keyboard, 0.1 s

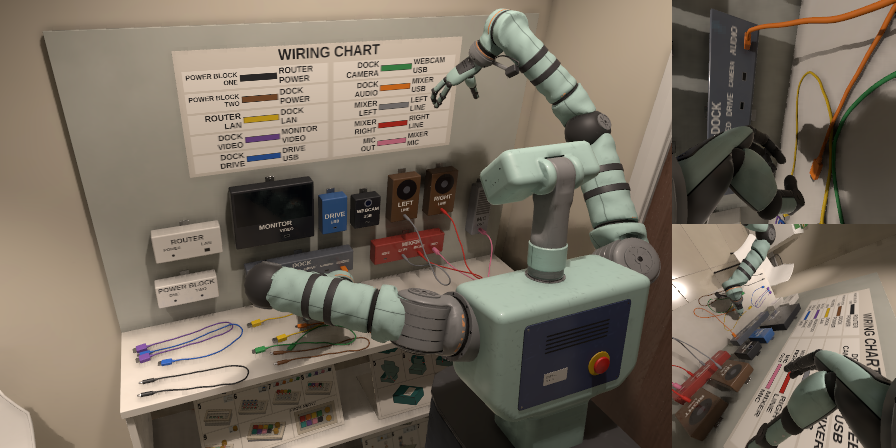R 299 315 1218, 13 85 52, -98 19 -6, 81, tips 13 -10 103, 18 89 104, 3 90 105. L -88 878 1078, -54 84 -7, 17 3 -98, 10, tips 14 -23 90, 15 -55 92, 5 -36 62. Base. Camera 921, 0 48 88, 100 -1 0

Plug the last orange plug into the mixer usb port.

L> a1 f8 l1 x1
